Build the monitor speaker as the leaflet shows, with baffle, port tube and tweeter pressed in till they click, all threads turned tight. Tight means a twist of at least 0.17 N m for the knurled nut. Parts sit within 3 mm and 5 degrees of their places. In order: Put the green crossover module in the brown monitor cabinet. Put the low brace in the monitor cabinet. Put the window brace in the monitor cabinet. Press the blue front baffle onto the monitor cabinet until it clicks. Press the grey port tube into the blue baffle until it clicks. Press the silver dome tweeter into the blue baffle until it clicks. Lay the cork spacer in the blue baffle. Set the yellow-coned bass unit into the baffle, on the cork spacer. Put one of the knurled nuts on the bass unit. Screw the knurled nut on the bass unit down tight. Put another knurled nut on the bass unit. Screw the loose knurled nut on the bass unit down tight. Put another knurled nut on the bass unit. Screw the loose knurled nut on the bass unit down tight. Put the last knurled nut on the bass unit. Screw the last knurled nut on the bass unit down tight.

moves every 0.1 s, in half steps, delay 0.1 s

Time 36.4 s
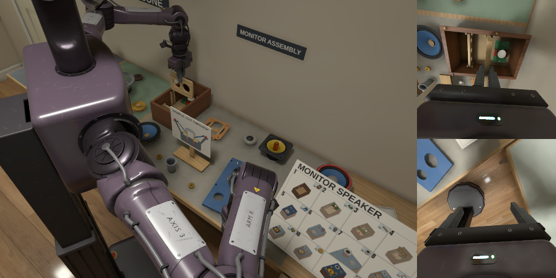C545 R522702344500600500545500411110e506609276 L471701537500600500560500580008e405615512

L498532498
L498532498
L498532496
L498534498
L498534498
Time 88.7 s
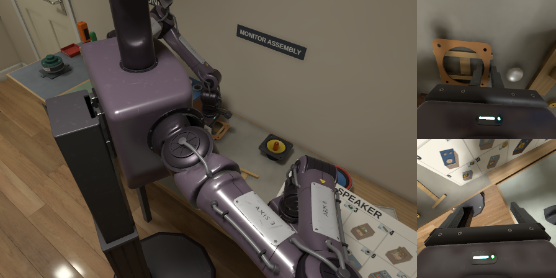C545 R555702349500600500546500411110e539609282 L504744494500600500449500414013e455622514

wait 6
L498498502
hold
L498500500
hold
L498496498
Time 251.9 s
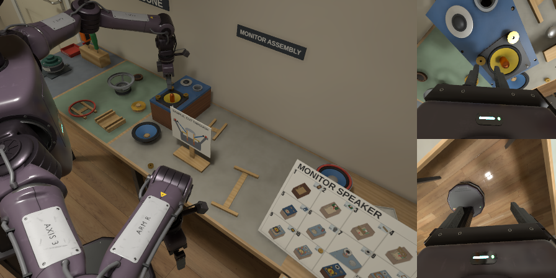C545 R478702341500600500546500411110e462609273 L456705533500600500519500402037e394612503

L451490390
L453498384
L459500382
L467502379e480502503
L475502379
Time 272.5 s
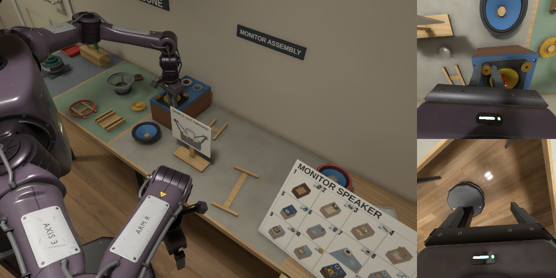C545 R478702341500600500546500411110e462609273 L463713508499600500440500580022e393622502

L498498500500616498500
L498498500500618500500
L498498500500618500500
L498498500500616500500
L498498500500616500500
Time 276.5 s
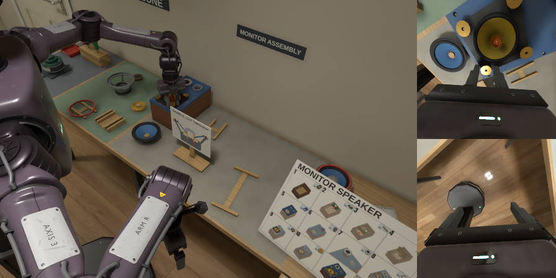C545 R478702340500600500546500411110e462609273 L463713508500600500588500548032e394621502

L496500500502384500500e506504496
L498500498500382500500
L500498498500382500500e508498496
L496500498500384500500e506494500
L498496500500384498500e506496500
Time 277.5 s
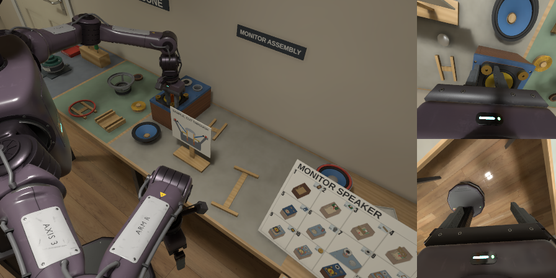C545 R478702340500600500546500411110e462609273 L463713508500600500411500546029e393624502

L498498498
hold
hold
hold
L498498498500548498500
L498498498500594498500
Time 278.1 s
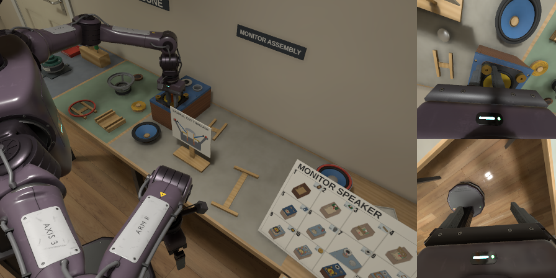C545 R478702341500600500546500411110e462609273 L463713508500600500412500547022e393624501

L498498498500610500500
L496498498500612500500e512484499
L496498498500612500500
L496498500500610500500
L496498500500610500500e516482499
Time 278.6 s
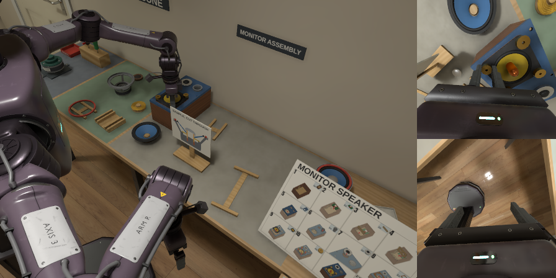C545 R478702340500600500546500411110e462608273 L463713508500600500497500600022e393621502

L496498500500612500500
L496498500500612500500
L496498500500612500500
L498498502500612500500
L498498502502612500500e516478495
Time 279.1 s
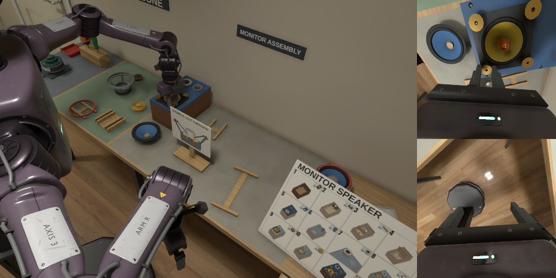C545 R478702340500600500546500411110e462609273 L463713508500600499586500551022e394616502

L498498502502610500500
L498498502502610500500
L498498502500612500500
L498498502500612500500e518478495
L500498502500610500500
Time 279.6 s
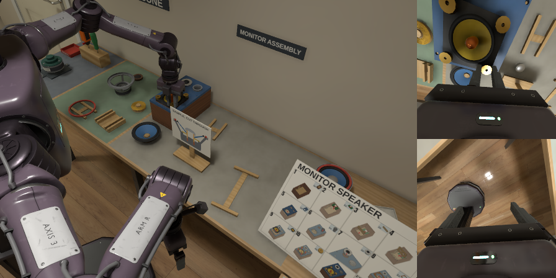C545 R478702340500600500546500411110e462609273 L463713508500600499586500449022e396611502

L500498502500612498500
L500498502500612498500
L500498502500612498500e508494496
L500498500500610498500e504502498
L500498500500610498500e504502498
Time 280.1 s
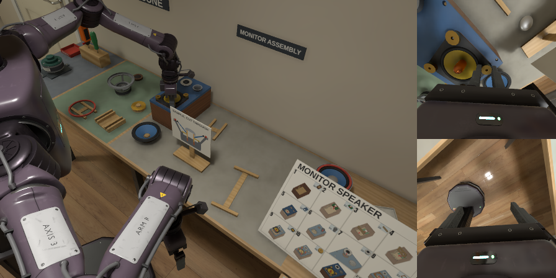C545 R478702340500600500546500411110e462609273 L463713508499600500497500400022e399606501

L500498500500612498500e504502498
L500498500500612498510e504504498
L500498500500612500500
L500498498500596500500
L500498498500514498500
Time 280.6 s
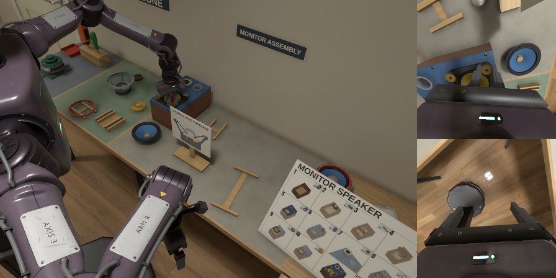C545 R478702340500600500546500411110e462608273 L463713508499600500412500453022e399605500

L500498498500428498500
L494500500500390500500
L496500500500384500500
L496500500500384500500
L496500498500382500500
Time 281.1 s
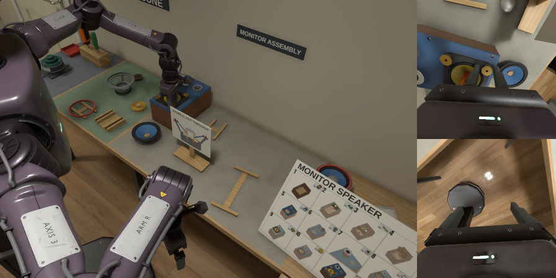C545 R478702340500600500546500411110e462608273 L463713508500600500466500406032e398609501

L498498498500382500500
L498498500500384500500
L498498500500384500500
L496500500500382500500
L496500500500382500500
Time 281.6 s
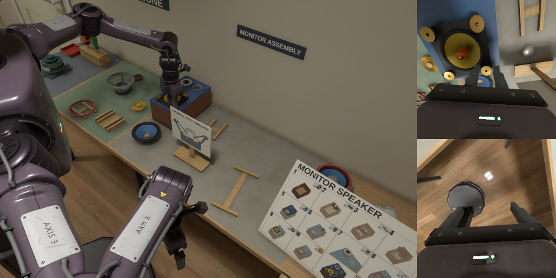C545 R478702340500600500546500411110e462608273 L463713508500600500570500429032e395615502

L498498498500384500500e502514498
L498498498502384500500
L498498498502384500500
L498498498500384500500
L498500500500382500500
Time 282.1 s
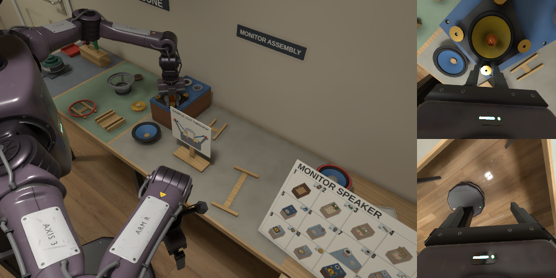C545 R478702340500600500546500411110e462609273 L463713508500600500595500532032e394620502

L498500498500382500500
L496498498500384500500e504502498
L496498500500384500500
L498498500500384500500e508496498
L498500498500384500500
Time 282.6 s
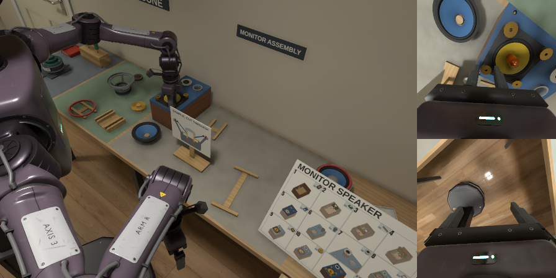C545 R478702340500600500546500411110e462609273 L463713508500600500513500599032e393623502

L500496500502382500500e506502496
L496500498500382500500e506498498
L498498500500384498481
L498498500500384500500
L496500500500398500500
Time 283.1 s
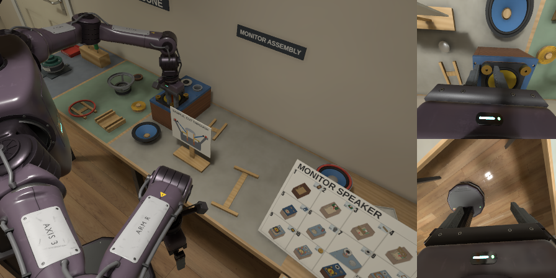C545 R478702340500600500546500411110e462609273 L463713508500600500416500555032e393623502

L498500498500482500500
L498498498500572500500e508486500
L498498498500610500500
L498498498500616500500
L498498498500616500500
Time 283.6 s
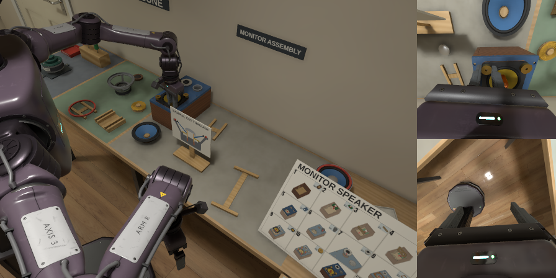C545 R478702340500600500546500411110e462609273 L463713508500600500435500576022e393623502

L496498498500618500500e510480500
L496498500500618500500
L496498500500616500500
L496498500500616500500
L496498500500618500500e512476497
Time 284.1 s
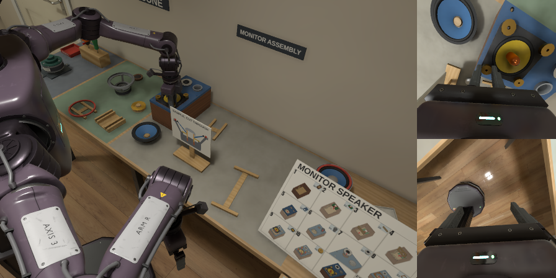C545 R478702340500600500546500411110e462609273 L463713508500600500541500591022e394619502

L496498500500618500500
L498498502500616500500
L498498502500616500500
L498498502500618500500
L498498502500618500500
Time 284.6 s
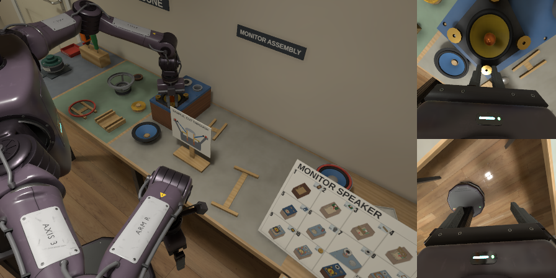C545 R478702340500600500546500411110e462608273 L463713508500600500600500503022e396613502

L498498502500616500500e518476495
L498498502500616500500
L500498502500618500500
L500498502500616500500
L500498502500616498500e512488493
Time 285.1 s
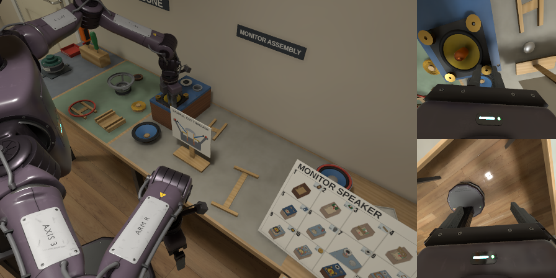C545 R478702340500600500546500411110e462609273 L463713508499600500546500411022e398607501

L500498500500618498500e504502498
L500498500500618498500e504504498
L500498500500616498500e506502496
L500498500500616498510e504502498
L500498500500618498500
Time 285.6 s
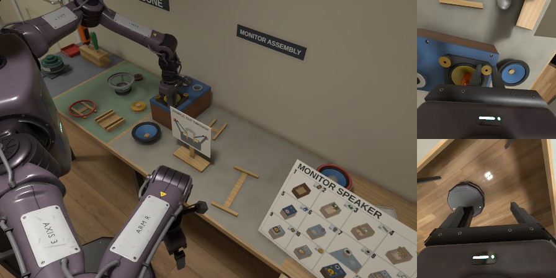C545 R478702340500600500546500411110e462608273 L463713508499600500441500419022e399605500

L500498498500610500500
L500498498500568500500
hold
L496498500500504500500
hold
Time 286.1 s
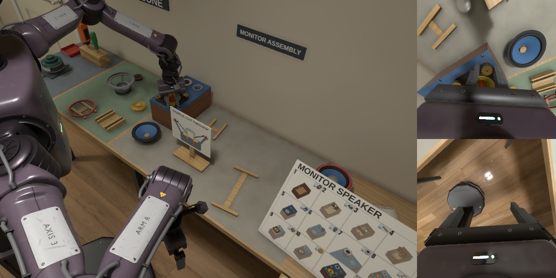C545 R478702340500600500546500411110e462609273 L463713508500600500404500471032e400603500

hold
hold
L498500498500452500500
L498500498500404500500
L498500500500388500500
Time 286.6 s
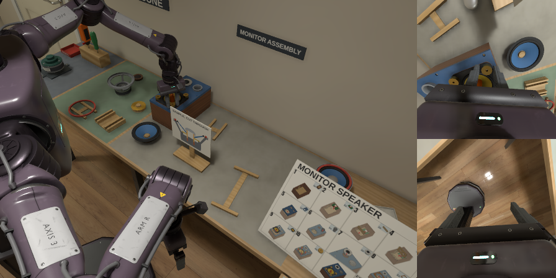C545 R478702340500600500546500411110e462609273 L463713508500600500414500448032e400604500

L498498502500388498500
L496498500500388498500
L496498498500388500500
L498500498500388500500
L498500498500388500500
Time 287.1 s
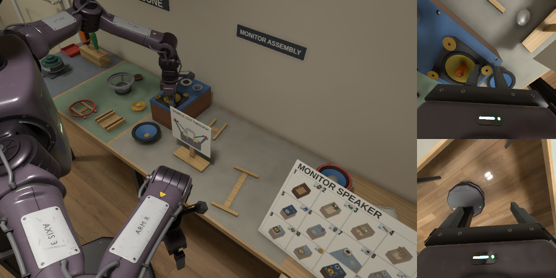C545 R478702341500600500546500411110e462609273 L463713508500600500504500400032e396611502

L498498500500388500500
L498498500500388500500
L496500500500388500500e502514498
L496500498500388500500
L498498498500388500500
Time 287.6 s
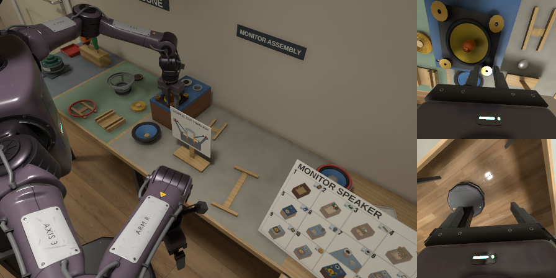C545 R478702341500600500546500411110e462609273 L463713508500600500590500457032e395616502

L498498498500388500500
L498498500500390500500
L498498500500390500500
L496500498500388500500
L498500498500388500500e506512496
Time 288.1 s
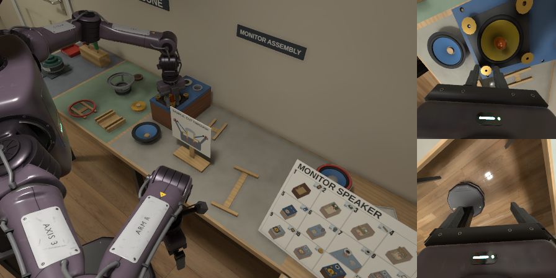C545 R478702340500600500546500411110e462609273 L463713508500600500581500558032e393621502

L498498500500388500500
L498498500500388500500e508498498
L496498500500388500500
L500496498500388500500e508502496
L496500498500388500500
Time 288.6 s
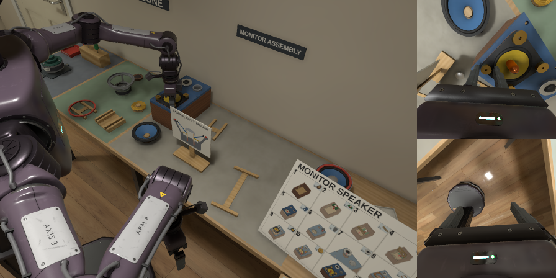C545 R478702340500600500546500411110e462609273 L463713508500600500488500599032e393623502

L498498500500388500481e506504496
L496500500500388500500
L498498498500404500500
L498500498500486500500e506498498
L498498498500572500500
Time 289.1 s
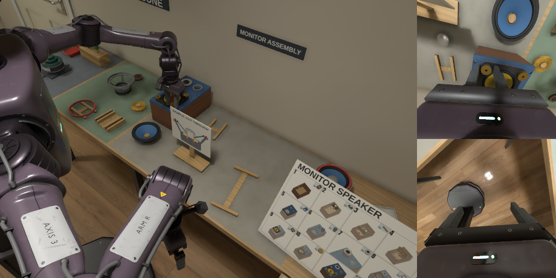C545 R478702340500600500546500411110e462608273 L463713508500600500414500550032e393625501

L498498500500610500500
L498498498500616500500
L498498500500616500500e510480500
L496498500500616500500
L496498500500616500500
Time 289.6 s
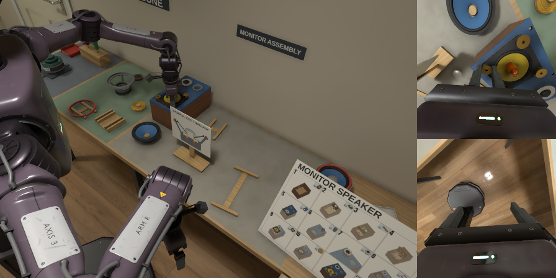C545 R478702340500600500546500411110e462609273 L463713508500600500499500600022e394621502

L496498500500618500500
L496498500500618500500
L498498500500616500500e512476495
L498498500500616500500
L498498502500616500500
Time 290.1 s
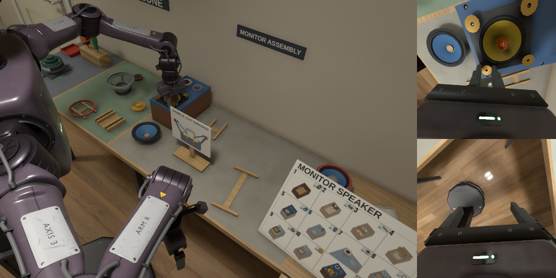C545 R478702340500600500546500411110e462608273 L463713508500600500590500544022e395616502

L498498502500618500500
L498498502500618500500
L498498502500616500500e518476495
L498498502500616500500
L498498502500618500500
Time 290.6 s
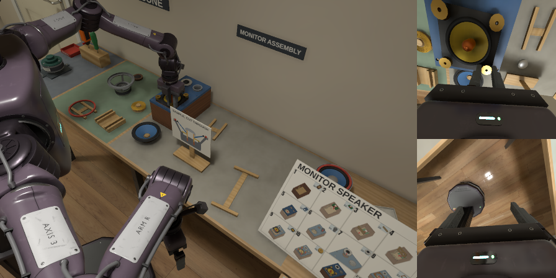C545 R478702340500600500546500411110e462608273 L463713508500600500579500438022e397610502

L500498502500616500500
L500498500500616500500
L500498500500618498500e508496496
L500498500500618498500e502502500
L500498500500616498500e504502498
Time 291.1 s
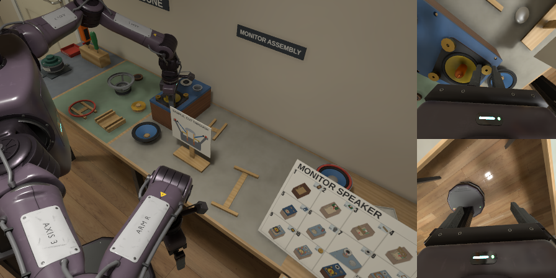C545 R478702340500600500546500411110e462608273 L463713508499600500479500402022e399605500

L500498500500616498500e502504500
L500498500500618498510
L500498498500618500500
L500498498500602500500
L498498498498518500500
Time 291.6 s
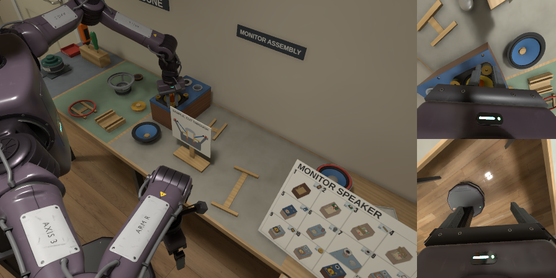C545 R478702340500600500546500411110e462608273 L463713508500600500403500475031e400603500

L496500500500430500500
L496500500500390500500
L496500500500384500500
L496500500500384500500
L496498498500386500500
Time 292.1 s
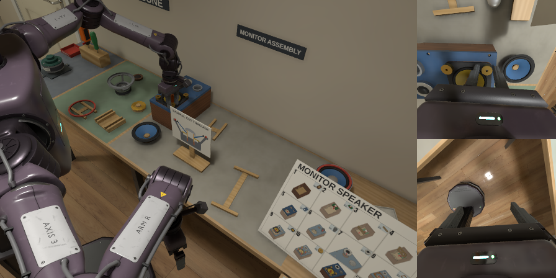C545 R478702340500600500546500411110e462608273 L463713508500600500443499418032e399607501

L498498500500386500500
L498498500502384500500
L498500498502384500500
L498500498500384500500
L496498500500384500500
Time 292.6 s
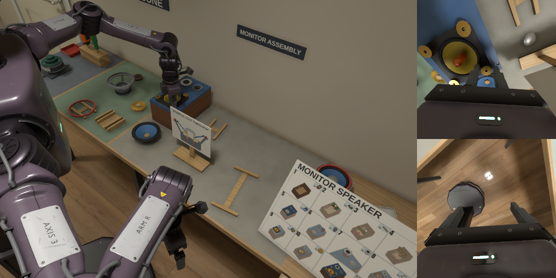C545 R478702340500600500546500411110e462608273 L463713508500600500548500412032e396614502

L496498500500386500500
L496500500500386500500
L498500498500386500500
L498498498500384500500e504512498
L498498498500384500500
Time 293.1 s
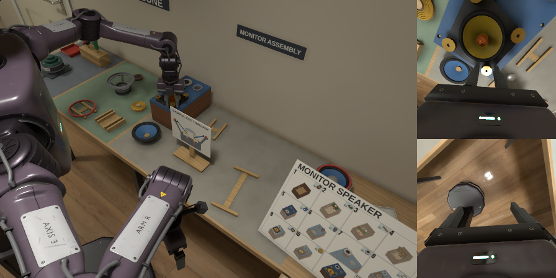C545 R478702340500600500546500411110e462608273 L463714508500600499600500504032e394620502

L498498500502386500500
L498498500500386500481
L498498498500384500500
L496500498500392500500e508498498
L498500498500434500500
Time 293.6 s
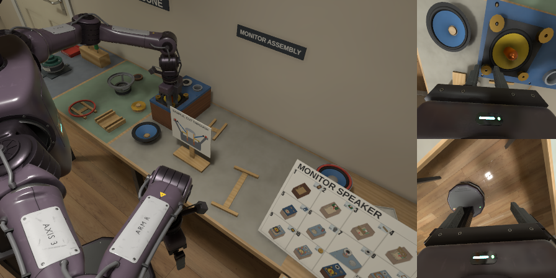C545 R478702341500600500546500411110e462609273 L463713508500600500542500591032e393624502

L498498500500478500500
L498498500
hold
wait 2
L498498500500538500500
L498498500500578500500
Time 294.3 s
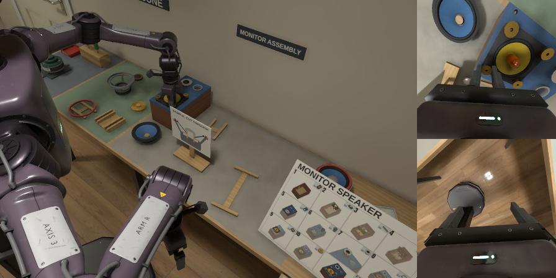C545 R478702340500600500546500411110e462609273 L463713508500600500524500597022e393623502

L498498500500590500500
L498498500500590500500
L498498500500590500500
L498498500500592500500
L498498500500592500500e510482498
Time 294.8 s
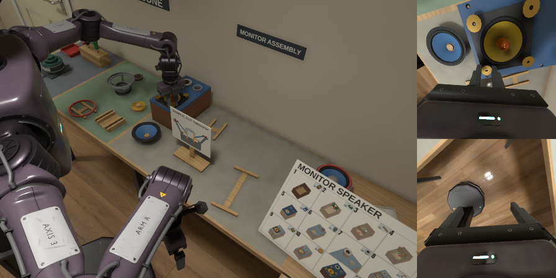C545 R478702340500600500546500411110e462609273 L463713508500600500587500549022e394620502

L498498500500586500500
L498498500500564500500
L498498500500542500500
L498498500500532500500
L498498500500530500500
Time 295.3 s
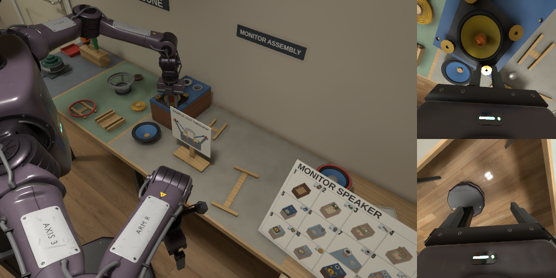C545 R478702340500600500546500411110e462608273 L463713508500600500599500483022e395617502

L498498500500530500500
L498498500500534500500
L498498500500556500500
L498498500500578500500
L498498500500588498500e510480498
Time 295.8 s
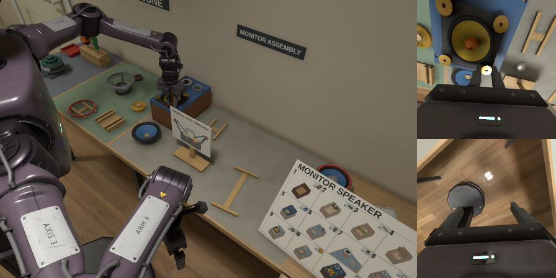C545 R478702340500600500546500411110e462608273 L463713508500600500585500448022e395615502

L498498500500588498500
L498498500500566500500
L498498500500542500500
L498498500500532500500
L498498500500530500500
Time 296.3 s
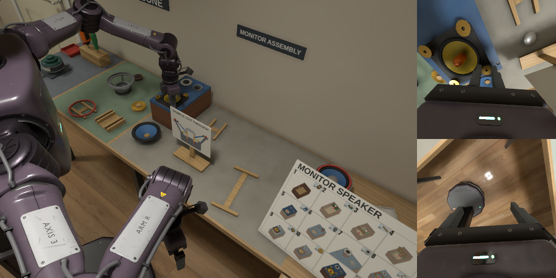C545 R478702340500600500546500411110e462608273 L463713508500600500534500406022e397611502

L498498500500530500500
L498498500500490500500
hold
hold
hold
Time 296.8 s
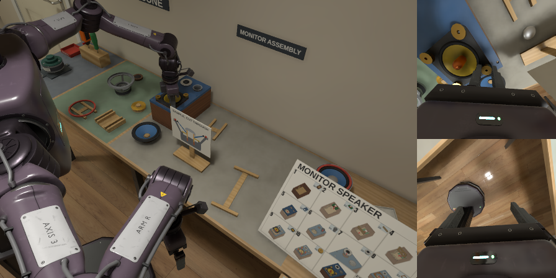C545 R478702340500600500546500411110e462608273 L463713508500600500527500404022e397611502

hold
L498498500500510500500
L498498500500522498500
L498498500500526498500
L498498500500524500500
L498498500500514500500
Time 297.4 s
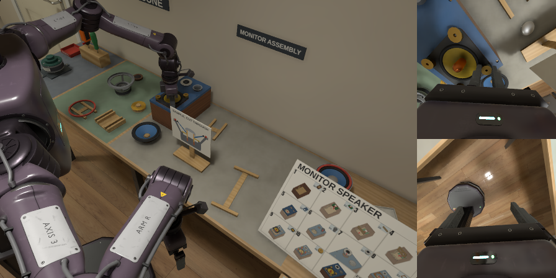C545 R478702340500600500546500411110e462608273 L463713508500600500514500401022e397610502

hold
hold
L498498500500534500500
L498498500500568500500
L498498500500580500500
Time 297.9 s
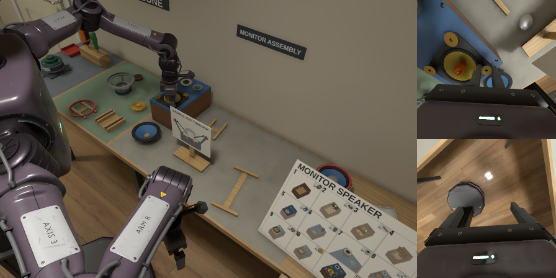C545 R478702340500600500546500411110e462608273 L463714508500600500498500400022e397609501

L498498500500580500500
L498498500500580500500
L498498500500580500500
L498498500500580500500e508496498
L498498500500580500500
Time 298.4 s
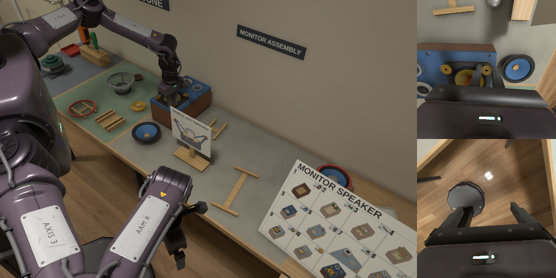C545 R478702340500600500546500411110e462608273 L463714508500600500429500429022e399605501

L498498500500580500500
L498498500500496500500
hold
hold
hold
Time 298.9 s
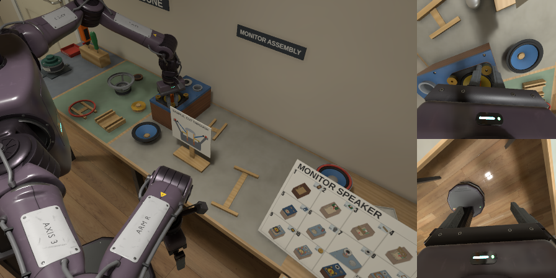C545 R478702340500600500546500411110e462608273 L463714508500600500412500453022e399605500

hold
L498498500500508498500
L498498500500520498500
L498498500502528500500
L498498500502528500500
L498498500500518500500
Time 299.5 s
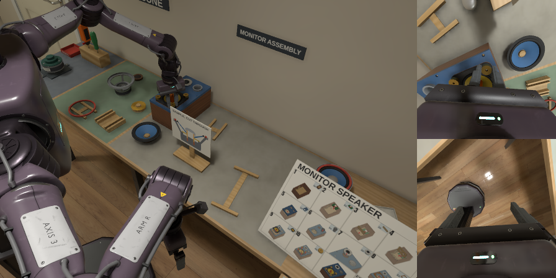C545 R478702340500600500546500411110e462608273 L463714508500600500407500463022e399605500

hold
hold
L498498500500504500512
hold
hold
hold
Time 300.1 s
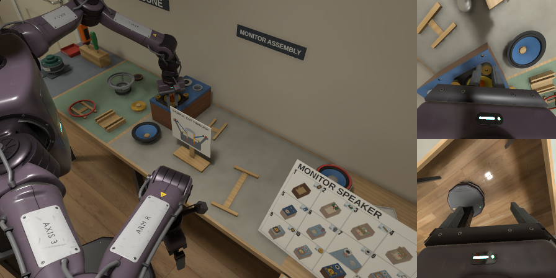C545 R478702340500600500546500411110e462608273 L463713508500600500405500469026e399604500

hold
hold
L496478498
L494452498500500498540
L484430503500500498540
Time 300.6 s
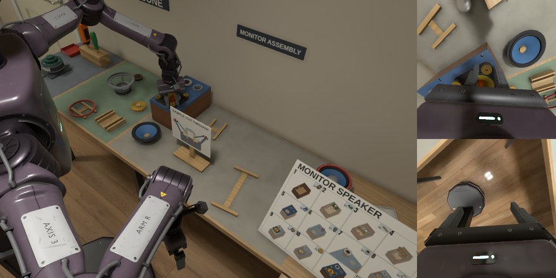C545 R478702340500600500546500411110e462608273 L463712508500600500405500470034e399603500

L468418507500500500540
L439426517500500502540
L413442526500500502540
L405454528500500500540
L415462526498500500540
